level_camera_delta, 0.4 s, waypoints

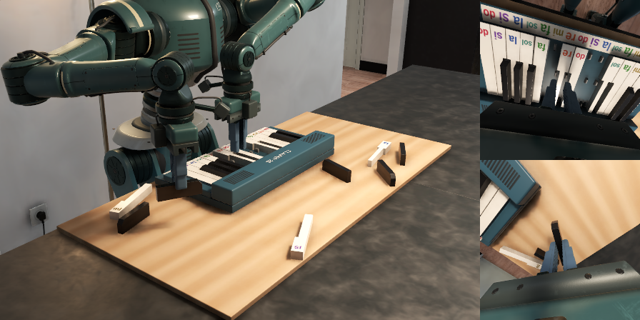R -117 469 995, 0 100 -1, 38 -1 -92, 11. L -7 509 1272, 0 100 -1, 63 0 78, 15. Base. Camera 587, 0 40 92, 100 1 0

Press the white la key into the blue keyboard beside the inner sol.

R553500604499409499489 L557481512501526500511 B500500500
